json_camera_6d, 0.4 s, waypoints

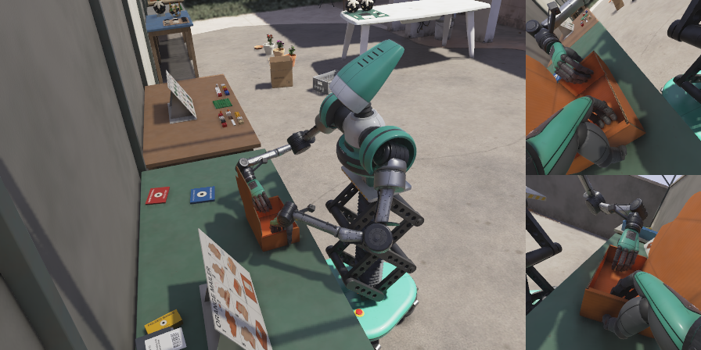R 25 140 1827, 46 82 34, 17 30 -94, 28, tips 15 26 124, 21 65 125, 4 73 125, -13 73 121, -28 71 109. L 97 258 1665, 12 87 48, 31 42 -85, 47, tips 15 -16 124, 21 -78 125, 4 -78 125, -13 -78 121, -28 -80 109. Base. Camera 1122, -8 -85 -53
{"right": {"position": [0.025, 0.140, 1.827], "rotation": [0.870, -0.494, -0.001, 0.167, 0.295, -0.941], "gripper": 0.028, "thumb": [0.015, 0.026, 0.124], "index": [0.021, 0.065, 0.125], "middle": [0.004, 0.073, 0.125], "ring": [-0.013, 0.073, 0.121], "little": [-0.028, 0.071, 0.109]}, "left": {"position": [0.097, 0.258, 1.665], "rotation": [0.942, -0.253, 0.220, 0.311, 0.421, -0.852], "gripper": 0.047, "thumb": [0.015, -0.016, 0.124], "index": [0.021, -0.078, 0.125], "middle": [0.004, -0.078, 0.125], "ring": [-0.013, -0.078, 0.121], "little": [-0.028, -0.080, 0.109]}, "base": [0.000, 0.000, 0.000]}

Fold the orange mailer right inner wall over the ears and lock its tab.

{"right": {"position": [0.027, 0.142, 1.836], "rotation": [0.801, -0.594, -0.079, 0.181, 0.366, -0.913], "gripper": 0.006, "thumb": [0.016, 0.035, 0.122], "index": [0.021, 0.055, 0.123], "middle": [0.004, 0.068, 0.124], "ring": [-0.013, 0.071, 0.122], "little": [-0.028, 0.066, 0.108]}, "left": {"position": [0.102, 0.272, 1.670], "rotation": [0.939, -0.270, 0.211, 0.307, 0.388, -0.869], "gripper": 0.048, "thumb": [0.015, -0.019, 0.125], "index": [0.021, -0.079, 0.126], "middle": [0.004, -0.086, 0.129], "ring": [-0.013, -0.078, 0.121], "little": [-0.028, -0.080, 0.109]}, "base": [0.000, 0.000, 0.000]}
